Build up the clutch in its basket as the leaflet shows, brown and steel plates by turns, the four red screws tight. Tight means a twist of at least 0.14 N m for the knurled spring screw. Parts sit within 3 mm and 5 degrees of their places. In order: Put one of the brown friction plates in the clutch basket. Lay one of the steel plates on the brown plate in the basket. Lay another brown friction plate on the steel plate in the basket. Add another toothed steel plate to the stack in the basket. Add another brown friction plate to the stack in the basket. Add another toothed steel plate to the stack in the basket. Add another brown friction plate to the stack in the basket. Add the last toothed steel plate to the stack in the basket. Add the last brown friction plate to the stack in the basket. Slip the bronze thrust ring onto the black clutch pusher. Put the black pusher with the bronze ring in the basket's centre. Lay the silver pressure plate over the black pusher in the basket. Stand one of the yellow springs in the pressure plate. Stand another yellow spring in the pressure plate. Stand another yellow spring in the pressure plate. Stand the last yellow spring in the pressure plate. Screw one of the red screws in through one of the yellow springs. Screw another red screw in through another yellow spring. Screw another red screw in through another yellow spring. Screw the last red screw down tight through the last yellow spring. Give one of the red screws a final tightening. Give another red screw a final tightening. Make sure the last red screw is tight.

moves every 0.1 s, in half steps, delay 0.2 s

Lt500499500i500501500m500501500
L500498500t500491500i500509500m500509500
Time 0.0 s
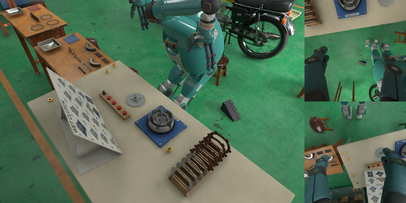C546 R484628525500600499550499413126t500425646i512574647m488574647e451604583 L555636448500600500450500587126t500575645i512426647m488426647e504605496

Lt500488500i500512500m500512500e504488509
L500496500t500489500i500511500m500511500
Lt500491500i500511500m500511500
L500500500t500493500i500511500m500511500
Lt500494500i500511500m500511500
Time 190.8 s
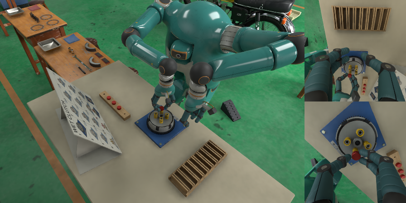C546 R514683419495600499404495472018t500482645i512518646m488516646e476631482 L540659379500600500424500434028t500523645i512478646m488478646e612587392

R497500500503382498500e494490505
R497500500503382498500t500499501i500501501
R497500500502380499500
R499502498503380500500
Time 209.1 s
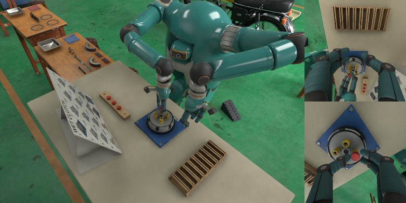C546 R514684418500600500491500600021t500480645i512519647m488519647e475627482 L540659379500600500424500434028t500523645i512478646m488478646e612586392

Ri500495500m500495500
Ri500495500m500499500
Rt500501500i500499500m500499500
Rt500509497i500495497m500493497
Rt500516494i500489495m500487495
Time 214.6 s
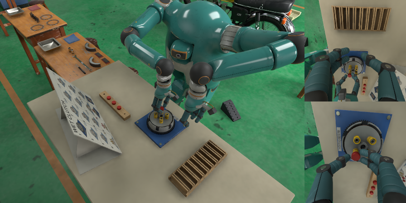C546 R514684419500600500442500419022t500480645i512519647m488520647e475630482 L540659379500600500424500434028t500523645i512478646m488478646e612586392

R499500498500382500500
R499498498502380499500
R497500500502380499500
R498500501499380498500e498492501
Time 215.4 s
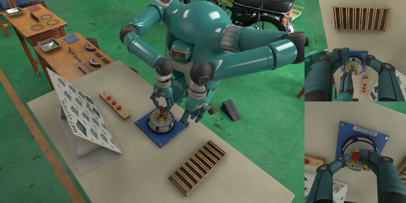C546 R514683419500600500591500458022t500480645i512519647m488520647e474628482 L540659379500600500424500434028t500523645i512478646m488478646e612586392

R502498499500382500500e499490498
R502500499500380500500
R500500500500380500500
R500500500500380500500
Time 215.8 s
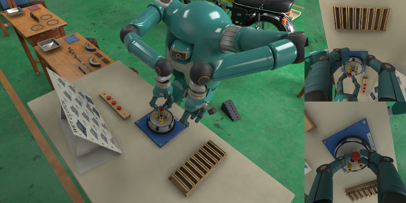C546 R514684419500600500590500543022t500480645i512519647m488520647e475627482 L540659379500600500424500434028t500523645i512478646m488478646e612586392

R500500500500380500500
R502502499502388499500
R502502499502430499500e502494499
R500500500500474500500
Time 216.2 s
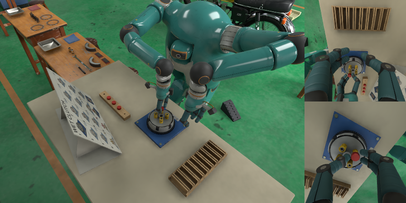C546 R514684419500600500524500597022t500480645i512519647m488520647e474627482 L540659379500600500424500434028t500523645i512478646m488478646e612587392

hold
R500500500
Rt500504500i500496500m500495500
Rt500505500i500495500
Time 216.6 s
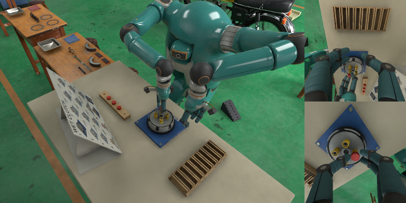C546 R514684419500600500492500600022t500480645i512519647m488520647e475626482 L540659379500600500424500434028t500523645i512478646m488478646e612587392

Ri500495500m500495500
Rt500499500i500495500m500494500
Rt500499500i500495500m500494500
Ri500498500m500499500
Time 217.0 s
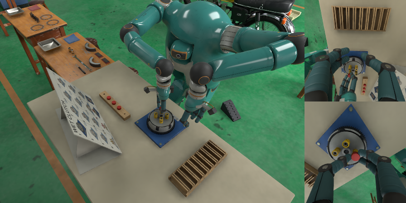C546 R514684418500600500493500600015t500482646i512514647m488515647e475626482 L540659379500600500424500434028t500523645i512478646m488478646e612587392

Rt500513496i500493497m500493497
Rt500524489i500485493m500485492
R500500500500508500500t500531483i500479489m500478489
R500500500500548500500m500478489
R498498501500592500500t500529484i500479489m500478489
R498498501500614500500
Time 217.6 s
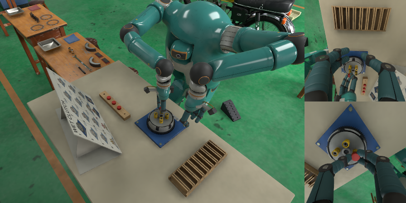C546 R514684418500600500495500600010t500484645i512512646m488512646e475626482 L540659379500600501424500434028t500523645i512478646m488478646e612587392

R500498503500620500500e498498501
R500498503498620501500i500479490
R500498503498620501500
R500498503500620500500
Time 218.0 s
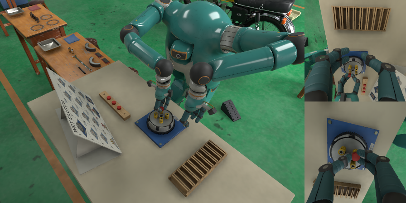C546 R514684418500600500565500576009t500485645i512511646m488512646e474627482 L540659379500600500424500434028t500523645i512478646m488478646e612587392

R500498503500620500500e500500500
R501498502501620502500
R501498502500620500500
R501498502500620500500
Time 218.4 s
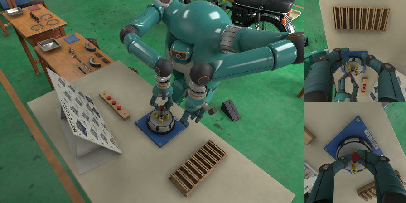C546 R513684419500600500600500498009t500485645i512511646m488512646e474628482 L540659379500600500424500434028t500523645i512478646m488478646e612586392

R501498502500620500500e500500500
R501498502501620502500
R501498502500620503500
R503498500498620501500
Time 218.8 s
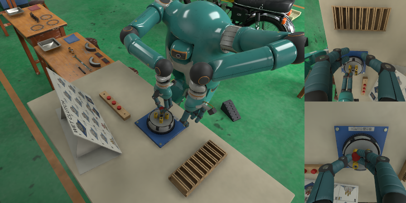C546 R514684419501600500562500422009t500485645i512511646m488512646e474629482 L540659379500600500424500434028t500523645i512478646m488478646e612586392

R503498500500620500500e500502500
R500498500500622500500
R500498500500622500500
R500498500500620500500
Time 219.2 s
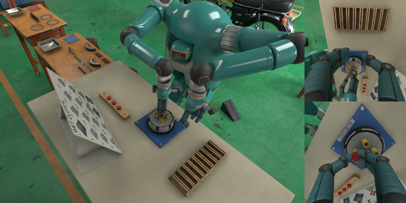C546 R514684419500600500480500402009t500485645i512511646m488512646e475630482 L540659379500600500424500434028t500523645i512478646m488478646e612586392

R500498500500620500500e503502498
R500498500500620500500
R500498500500622500500
R500498500500622500500
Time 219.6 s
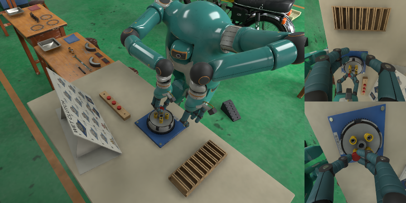C546 R514684419500600500411500454009t500485645i512511646m488512646e475631482 L540659379500600500424500434028t500523645i512478646m488478646e612586392

R500498500501612502500e502502499
R500498500500572500500
R501498502500528500500
R500498503500506500500
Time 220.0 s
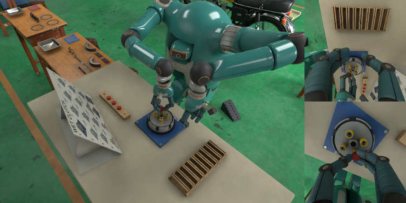C546 R514684418500600500407500537009t500485645i512511646m488512646e475633482 L540659379500600501424500434028t500523645i512478646m488478646e612586392

Rt500527485m500476488
Rt500521490i500485493m500482492
Rt500508497i500495498m500494498
Rt500499500i500501500m500501500
Rt500498500i500502500m500502500
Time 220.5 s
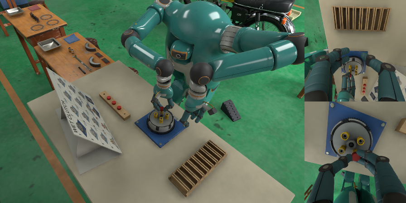C546 R514684418500600500412500548009t500485645i512511646m488512646e475633482 L540659379500600500424500434028t500523645i512478646m488478646e612587392

Rt500497500i500504500m500503500
R501500502
Rm500502500
Ri500501500
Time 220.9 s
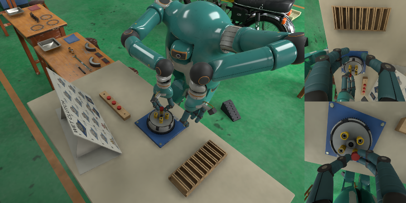C546 R514684419500600500412500548016t500482645i512514646m488515647e475633482 L540659379500600500424500434028t500523645i512478646m488478646e612587392

R500498500t500501500
R500490500
R500480500
R500472500
R497468500500496500500i500502500m500502500
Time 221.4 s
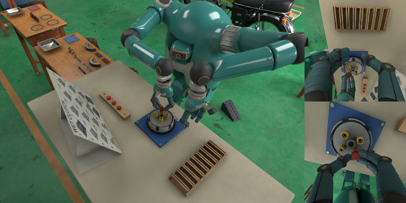C546 R514683419500600500412500548017t500482645i512516646m488517647e475633482 L540659379500600500424500434028t500523645i512478646m488478646e612587392

R490462503500474500500t500499500i500503500
R475462506501450502500t500498500m500502500
R446484515500432503500
R421512525500424503500
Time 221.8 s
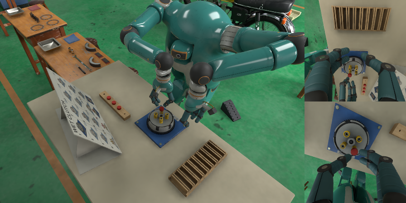C546 R512675419500600500407500536019t500482645i512517646m488518647e475629482 L540659379500600500424500434028t500523645i512478646m488478646e612587392

R407528530500420503500
R404530529500418503500e440508553
R404530529500420503500e442506556
R404530529500420503500e448510557
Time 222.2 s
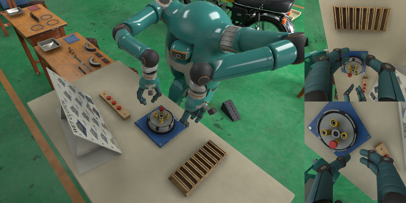C546 R496678424498600498402497481021t500480645i512518646m488519647e464629489 L540659379500600501424500434028t500523645i512478646m488478646e612587392

R403532528500418503500e453512558
R404532529500418503500e459510558
R407530530498422501500e464508555
R416528525498430501500
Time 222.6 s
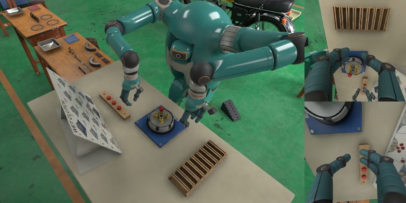C546 R475684430497600496430495429021t500480645i512519646m488519647e453631501 L540659379500600500424500434028t500523645i512478646m488478646e612587392

R443528518498444501500
R472526509500460503500
R490516503500480503500
R497504500500494500500
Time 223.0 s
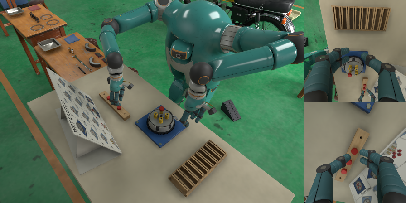C546 R460690435499600493469493405021t500480645i512519646m488519647e447633511 L540659379500600500424500434028t500523645i512478646m488478646e611586392

R500500500
hold
hold
R501512502
R501526502
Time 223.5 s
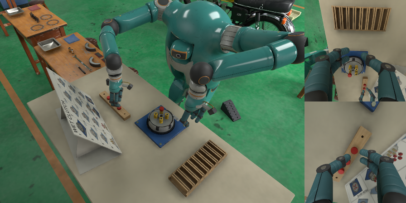C546 R459692435499600493474493404021t500480645i512519646m488519647e446634512 L540659379500600500424500434028t500523645i512478646m488478646e612586392

R501534502
R502532499498500501500
R502528499
R501522502
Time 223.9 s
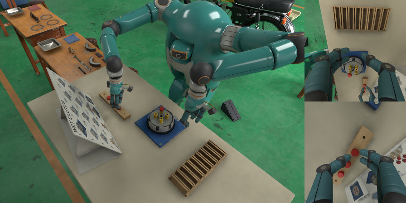C546 R459696435499600493474493404021t500480645i512519646m488519647e447637512 L540659379500600500424500434028t500523645i512478646m488478646e612586392

R500514500
R500506500
hold
Rt500499501
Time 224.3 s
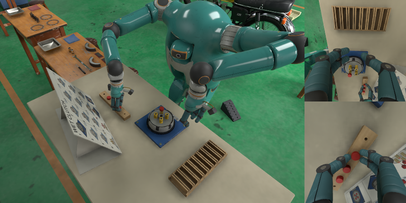C546 R459700435498600493474493404021t500480645i512519646m488519647e447639512 L540659379500600500424500434028t500523645i512478646m488478646e612586392

R500504500500500500500t500502501i500497500m500496500
Rt500503501i500496501m500495500
Rt500503501m500495500
Rt500504500i500496500m500495500
Rt500505500i500494500m500494500
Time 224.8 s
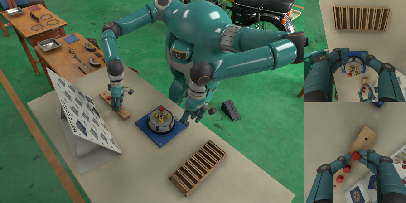C546 R459700435498600493474493404018t500481645i512517646m488516647e447639512 L540659379500600500424500434028t500523645i512478646m488478646e611586392

Rt500505500i500494500m500499500
Rt500504499i500497499m500496499
Rt500512495i500492496m500490496
Rt500519491i500486493m500484493
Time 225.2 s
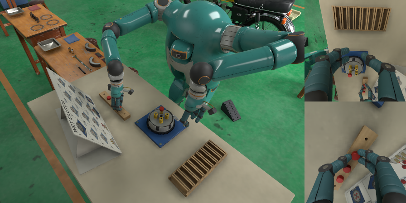C546 R459700435498600493475493404013t500483646i512513648m488514648e447639512 L540659379500600500424500434028t500523645i512478646m488478646e611586392

Rt500521490i500484493m500483492
Rt500521490i500484493m500482492
R499502498
R499498498500498500500
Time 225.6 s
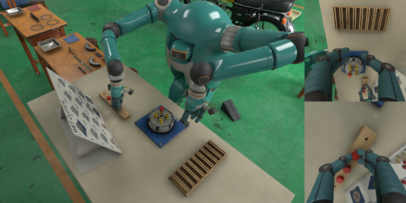C546 R459700435498600493474493404010t500485645i512512646m488512647e447639512 L540659379500600500424500434028t500523645i512478646m488478646e612586392

R499480498500492500500
R503462498500480500500
R517446492500456500500
R534442489500432500500
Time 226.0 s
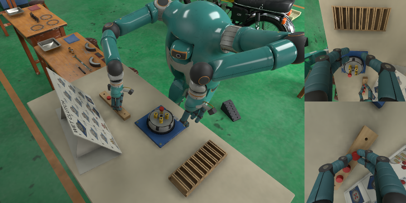C546 R459699435498600494477493403010t500485645i512512646m488512647e447638512 L540659379500600500424500434028t500523645i512478646m488478646e612586392

R551448482499418498500e509468476
R560458477502410499500e516472468
R565462476502406499500e523476460
R566462475500406500500
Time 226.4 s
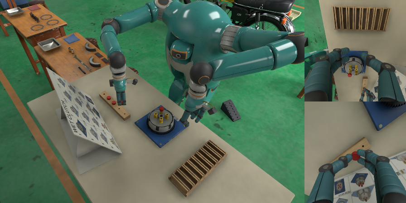C546 R466687433501600493521493403010t500485645i512512646m488512647e448632509 L540659379500600500424500434028t500523645i512478646m488478646e612586392

R566462475499406498500
R565466473500406497500
R563468470502406499500
R564470465500406500500
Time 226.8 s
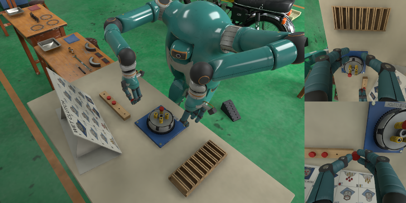C546 R480679428505600495579493439010t500485645i512512646m488512647e453627501 L540659379500600500424500434028t500523645i512478646m488478646e612586392

R562474459500406500500
R558478454500406500500e566476445
R557482450500406500500e575474443
R556484445498406501500e586478445
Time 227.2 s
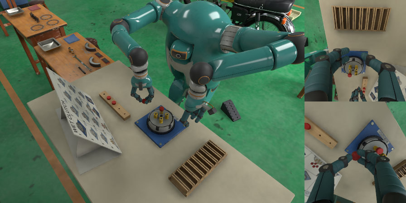C546 R494673420507600500600493504010t500485645i512512646m488512647e464624490 L540659379500600500424500434028t500523645i512478646m488478646e612586392

R555488446500406500500e596482448
R552488449499406498500
R541510462499408498500
R525526474498414501500
